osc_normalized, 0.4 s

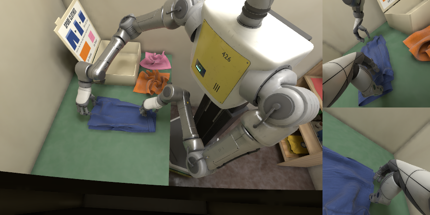R 612 -308 843, 0 0 -100, 70 71 0, 43, tips 14 21 134, 25 80 136, 6 81 135, -11 81 132. L 308 -146 837, 0 0 -100, -90 43 0, 43, tips 14 -21 134, 25 -80 136, 7 -80 135, -11 -81 132. Base. Camera 480 268 1654, -25 -43 -87, -89 45 3

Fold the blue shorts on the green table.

[-0.058, -0.066, 0.067, 0.003, 0.003, -0.279, 0.16, 0.000, 0.000, 0.000, 0.000, 0.000, 0.000, 0.000, 0.000, 0.000, 0.000, 0.000, 0.000, -0.008, -0.017, 0.032, 0.000, 0.000, 0.000, 0.17, 0.000, 0.000, 0.000, 0.000, 0.000, 0.000, 0.000, 0.000, 0.000, 0.000, 0.000, 0.000, 0.000, 0.000, 0.000]
